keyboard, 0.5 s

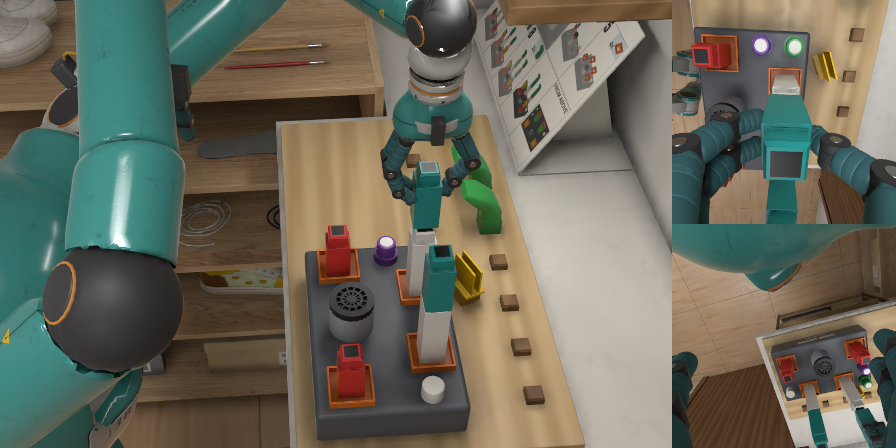R -181 629 699, 0 100 0, 14 0 99, 126, tips 0 -75 146, 12 74 147, -12 74 147. L 108 768 831, 0 100 2, 100 0 7, 26, tips 0 23 145, 12 -21 147, -12 -21 146. Base. Camera 1030, 0 71 71, 100 0 0

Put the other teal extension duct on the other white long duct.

L> f11 s2 i1 x15
